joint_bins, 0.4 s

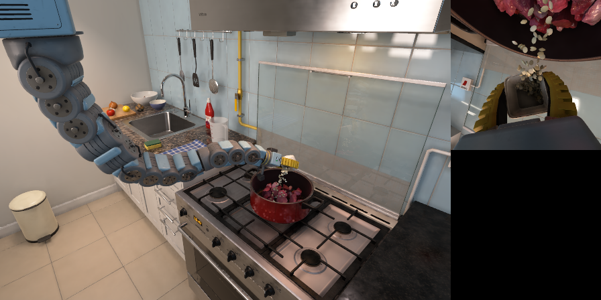R joints 29 9 -12 18 -22 -13 -31, 847 -222 1044, 83 -34 -45, 11 88 -46, 60. Torso joints 433. Base. Camera 16 -794 1621, 56 69 -45, 77 -64 -3

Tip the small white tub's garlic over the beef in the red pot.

147 125 121 122 134 150 164 156 128 128 128 128
